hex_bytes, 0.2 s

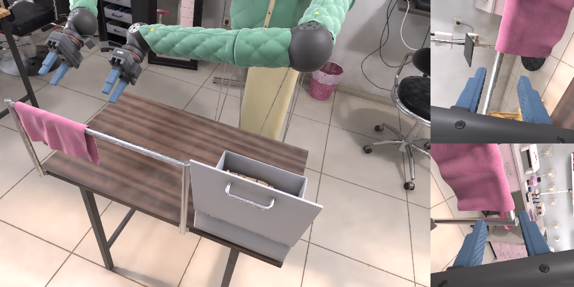R -442 545 804, -32 46 -83, -22 -89 -41, 42. L -247 542 736, -31 44 -84, 14 90 42, 42. Camera 1653, 7 69 72, 100 -10 0

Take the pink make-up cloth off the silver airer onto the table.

76181C81C7B380C79D9EC88B7F183B82D80E8119F4
